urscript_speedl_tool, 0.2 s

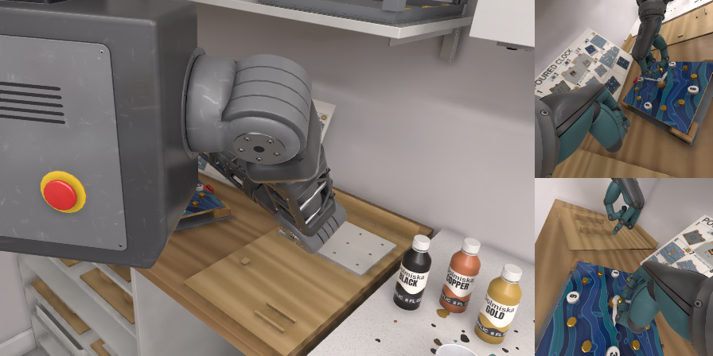R -209 542 1032, -15 99 -4, -20 0 98, 2, tips 18 33 107, 20 55 109, 6 45 63, -10 43 56. L -336 490 1169, 0 100 1, -100 0 -3, 0, tips 21 -44 80, 18 -48 125, 7 -44 74, -10 -40 66. Base. Camera 1522, 3 45 89, 100 -6 0

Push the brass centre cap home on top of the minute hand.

speedl(in_tool([0.026, 0.047, 0.027, -0.01, 0.02, 0.15]), a=5) # right
rq_move(255) # right
set_thumb([0.000, 0.000, 0.000]) # right
set_index([0.000, 0.000, 0.000]) # right
set_middle([0.000, 0.000, 0.000]) # right
set_ring([0.000, 0.000, 0.000]) # right
speedl(in_tool([0.000, 0.000, 0.000, 0.00, 0.00, 0.00]), a=5) # left
rq_move(255) # left
set_thumb([0.000, 0.000, 0.000]) # left
set_index([0.000, 0.000, 0.000]) # left
set_middle([0.000, 0.000, 0.000]) # left
set_ring([0.000, 0.000, 0.000]) # left
set_base([0.000, 0.000, 0.00])
